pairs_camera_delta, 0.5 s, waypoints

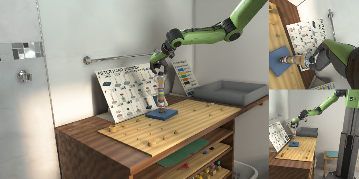R 134 -91 1249, 26 70 66, -92 -3 40, 20, tips 16 23 124, 15 72 126, 6 44 74, -10 40 66. Base. Camera 427, -6 -98 -21

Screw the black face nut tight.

position x=+3 y=+2 z=+0 rotation rx=+5.2 ry=-45.2 rz=-9.2 thumb thumb_x=+0 thumb_y=+0 thumb_z=+0 index index_x=+0 index_y=+0 index_z=-1 middle middle_x=+0 middle_y=+0 middle_z=+1 ring ring_x=+0 ring_y=+0 ring_z=-1
